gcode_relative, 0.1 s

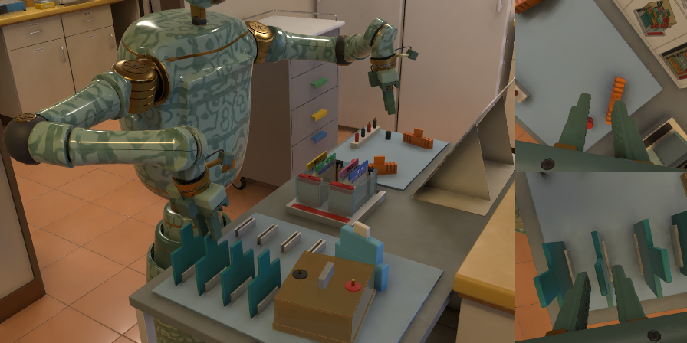R 397 -373 136, 1 24 -97, 100 -1 1, 24. L 484 334 190, 14 10 -98, 58 -81 0, 24. Base. Camera 1043 -1094 725, -53 73 -43, 82 57 -5

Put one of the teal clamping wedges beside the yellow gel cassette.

T1 G91 G1 X-0.2 Y0.7 Z-1.5
